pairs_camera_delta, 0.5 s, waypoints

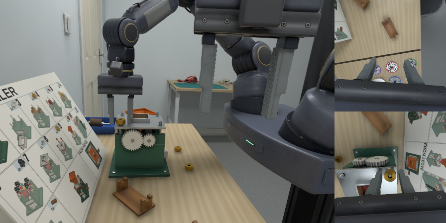R -127 21 592, -6 96 27, -98 -1 -19, 36. L 79 -8 243, -6 96 27, 99 9 -10, 60. Base. Camera 345, 6 -96 -27

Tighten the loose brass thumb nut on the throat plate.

R: position x=+1 y=+0 z=-1 rotation rx=+4.1 ry=-61.7 rz=-16.9 | L: position x=+0 y=+0 z=+0
